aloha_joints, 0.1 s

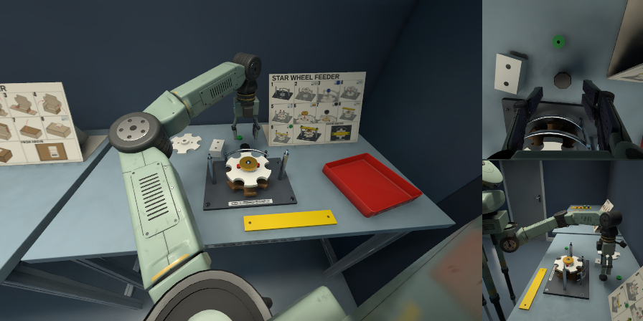R joints -11 107 82 79 75 101 -55, 723 -286 87, 0 0 -100, -26 -97 0, 69. Torso joints 607. Base. Head -25 43. Camera 231 -35 462, 66 -31 -69, -43 -90 0
[-0.199, 1.867, 1.430, 1.371, 1.305, 1.759, -0.958, 0.58, 0.607, 0.000, 0.000, 0.000, -0.440, 0.758]

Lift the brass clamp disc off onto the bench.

[-0.232, 1.876, 1.333, 1.431, 1.290, 1.835, -0.525, 0.58, 0.607, 0.000, 0.000, 0.000, -0.440, 0.758]
